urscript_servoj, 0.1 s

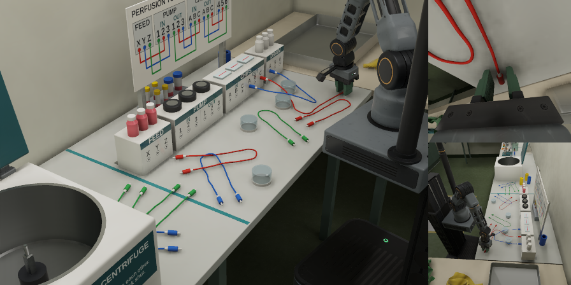R joints 32 35 122 -31 20 98, 371 -231 20, -3 -19 -98, 98 -18 1, 26. Torso joints 464. Base. Camera -543 1386 903, 60 -60 -53, -72 -70 -2
servoj([0.5524, 0.6191, 2.1365, -0.5372, 0.3556, 1.7018])
rq_move(183)
set_torso([0.464])
set_base([0.000, 0.000, 0.0000])

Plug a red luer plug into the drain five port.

servoj([0.5553, 0.6332, 2.1327, -0.5527, 0.3448, 1.7155])
